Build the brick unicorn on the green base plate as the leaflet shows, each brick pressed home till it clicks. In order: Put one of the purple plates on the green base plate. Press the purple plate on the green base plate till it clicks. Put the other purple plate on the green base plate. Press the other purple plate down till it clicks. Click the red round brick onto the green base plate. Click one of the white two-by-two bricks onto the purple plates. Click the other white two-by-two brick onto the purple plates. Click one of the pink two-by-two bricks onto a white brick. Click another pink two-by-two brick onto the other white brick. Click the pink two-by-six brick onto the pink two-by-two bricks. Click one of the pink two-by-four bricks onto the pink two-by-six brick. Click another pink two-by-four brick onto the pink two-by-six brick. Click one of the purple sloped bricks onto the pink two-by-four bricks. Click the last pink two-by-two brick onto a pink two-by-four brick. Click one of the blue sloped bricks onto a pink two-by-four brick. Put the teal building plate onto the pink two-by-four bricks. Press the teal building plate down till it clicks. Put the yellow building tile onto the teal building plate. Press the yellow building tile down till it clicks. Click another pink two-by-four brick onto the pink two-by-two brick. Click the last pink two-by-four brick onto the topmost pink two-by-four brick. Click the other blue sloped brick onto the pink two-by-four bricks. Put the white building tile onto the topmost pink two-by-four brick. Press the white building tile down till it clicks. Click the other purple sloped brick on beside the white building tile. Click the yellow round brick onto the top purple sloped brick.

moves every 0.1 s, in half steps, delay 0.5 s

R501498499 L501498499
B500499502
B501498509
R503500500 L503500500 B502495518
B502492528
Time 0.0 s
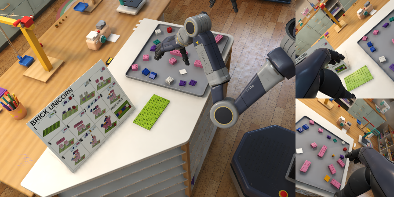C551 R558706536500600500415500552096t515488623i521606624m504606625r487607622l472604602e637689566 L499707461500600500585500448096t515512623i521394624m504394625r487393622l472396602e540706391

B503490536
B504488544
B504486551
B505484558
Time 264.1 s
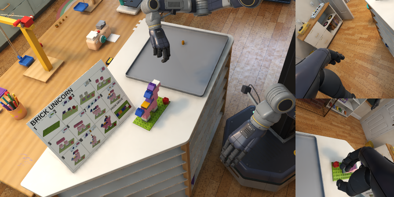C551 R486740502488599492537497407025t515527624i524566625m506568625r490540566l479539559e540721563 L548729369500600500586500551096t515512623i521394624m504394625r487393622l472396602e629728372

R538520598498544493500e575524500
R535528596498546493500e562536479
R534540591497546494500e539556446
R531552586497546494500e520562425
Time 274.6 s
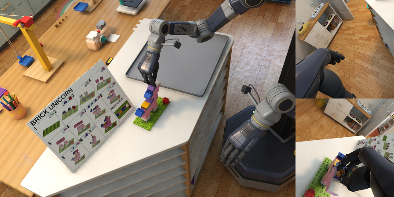C551 R474742463499600490446491416000t513540623i530557625m506551624r490543556l478542551e535735533 L548729369500600500586500551096t515512623i521394624m504394625r487393622l472396602e629728372

R503500500t503505499i496495499m500499500
Rt500499500i501500499m500501500
Rt500498500i503501499m501503500
Rt500497500i502502499m501505500
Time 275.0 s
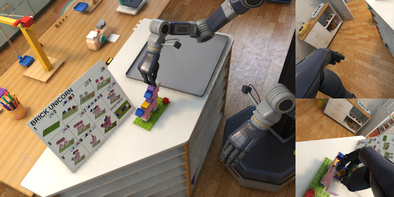C551 R473742463499600490446491416000t513540623i530555625m506549622r490543556l478542551e535735533 L548729369500600500586500551096t515512623i521394624m504394625r487393622l472396602e629728372

Rt501496500i501504500m501507501r500500501
Rt502492500i497508500m500514502r500497503l500499501
Rt502493501i495507501m500515503r500498506l501498505
Ri494503501m499512503r500499504l500499504
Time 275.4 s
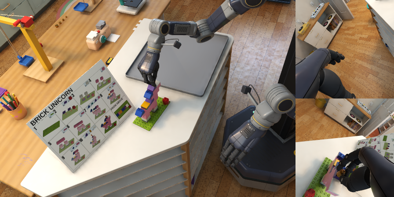C551 R474742463499600491446492416001t512538623i530558625m506549622r490543556l478542551e535735533 L548729369500600500586500551096t515512623i521394624m504394625r487393622l472396602e629728372

R501494501t501496501i496502501r500500503l500499503
R501476501m500501500r500500502l501498503
R503456503t501496500i499503500m500501500r500500502
R503444517t500489500i499511500m500509500r500500502l501499502e476472510
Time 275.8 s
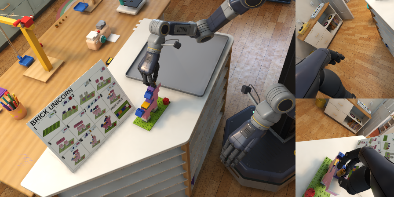C551 R474742463499600491446492416016t513531623i530564625m507561623r490541558l478541552e535735533 L548729369500600500586500552096t515512623i521394624m504394625r487393622l472396602e629728372

R502444538t500481500i499518500m500517500r500500502
R501462568t500481500i500518500m500518500r500500502l500501501
R501484593r500500502
R504496605l500501501
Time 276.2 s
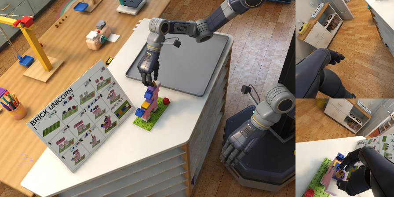C551 R474739463499600491446492416026t515527625i525567626m506569625r490540562l479538557e534734533 L548729369500600500586500551096t515512623i521394624m504394625r487393622l472396602e629728372

R504500602
R503500592l500500501
R501498579
R502498561
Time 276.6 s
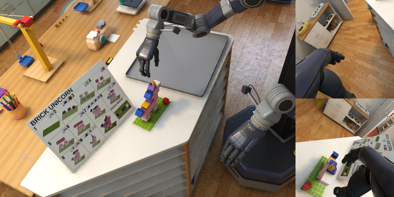C551 R474729473499600491446492416064t515507625i524587626m506587626r490540565l479538558e531730537 L548729368500600500586500551096t515512623i521394624m504394625r487393622l472396602e629728372

R503500545e507496521
R503500525
hold
hold
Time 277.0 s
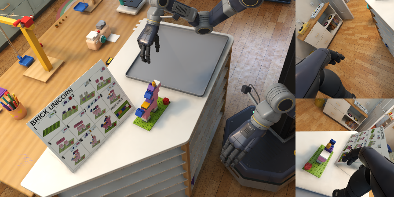C551 R474729495499600490446491416070t515504625i524589626m506589625r490540566l479539559e537732545 L548729369500600500586500551096t515512623i521394624m504394625r487393622l472396602e629728372

hold
hold
hold
hold
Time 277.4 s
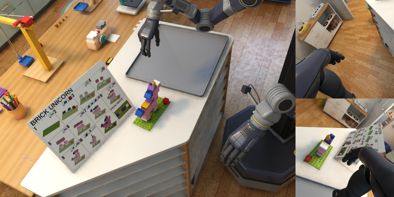C551 R474729503499600491446492416070t515504625i524589626m506589625r490540566l479539560e540732549 L548729369500600500586500551096t515512623i521394624m504394625r487393622l472396602e629728372

hold
hold
hold
hold
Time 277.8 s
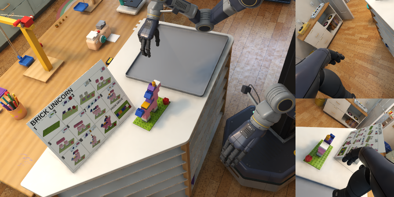C551 R474729503499600491446492416070t515504625i524589626m506589625r490540566l479539560e539732549 L548729369500600500586500551096t515512623i521394624m504394625r487393622l472396602e629728372

hold
hold
hold
hold
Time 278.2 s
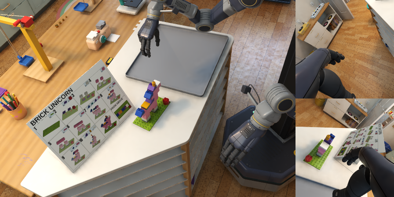C551 R474729503499600491446492416070t515504625i524589626m506589625r490540566l479539560e539732549 L548729369500600500586500551096t515512623i521394624m504394625r487393622l472396602e629728372

hold
